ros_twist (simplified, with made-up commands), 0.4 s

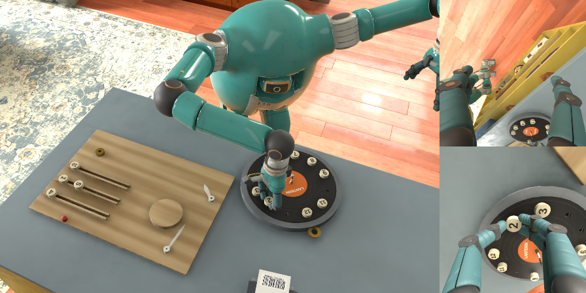R 562 -172 60, 0 0 -100, -100 -4 0, 18, tips 0 -18 145, 12 17 146, -12 17 147. L 370 382 185, 0 0 -100, 100 -2 0, 126, tips 0 75 145, 12 -74 147, -12 -74 146. Base. Camera 1119 -456 986, -64 16 -75, 24 97 0

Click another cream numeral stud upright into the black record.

right_twist: {linear: {x: -0.001, y: 0.001, z: -0.008}, angular: {x: 0.00, y: 0.00, z: 0.01}}
right_gripper: {position: 0.003}
right_thumb: {thumb_x: 0.000, thumb_y: 0.000, thumb_z: 0.000}
right_index: {index_x: 0.000, index_y: 0.000, index_z: 0.000}
right_middle: {middle_x: 0.000, middle_y: 0.000, middle_z: 0.000}
left_twist: {linear: {x: 0.000, y: 0.000, z: 0.000}, angular: {x: 0.00, y: 0.00, z: 0.00}}
left_gripper: {position: 0.126}
left_thumb: {thumb_x: 0.000, thumb_y: 0.000, thumb_z: 0.000}
left_index: {index_x: 0.000, index_y: 0.000, index_z: 0.000}
left_middle: {middle_x: 0.000, middle_y: 0.000, middle_z: 0.000}
cmd_vel: {linear: {x: 0.000, y: 0.000}, angular: {z: 0.000}}
